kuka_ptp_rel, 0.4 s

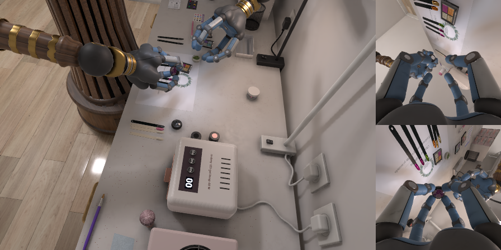R joints 51 60 -105 91 111 -44 -39, 654 -10 861, 1 82 -57, 51 49 71, 30, tips 0 -25 179, 26 0 178, 0 25 178, -25 0 178. L joints 61 38 -77 89 92 -79 -71, 656 119 887, 0 -85 -53, -5 53 -85, 56, tips 0 38 179, 38 0 178, 0 -38 179, -38 0 179. Torso joints 392. Camera 1131 -360 1442, -40 38 -84, 61 79 7

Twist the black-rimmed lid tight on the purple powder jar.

R: PTP_REL {A1 -6.11, A2 8.50, A3 -3.82, A4 0.78, A5 -9.74, A6 0.64, A7 7.59}
R: GRIP(15.3)
L: PTP_REL {A1 -4.66, A2 7.74, A3 -2.95, A4 1.36, A5 -9.78, A6 0.65, A7 12.42}
L: GRIP(56.0)
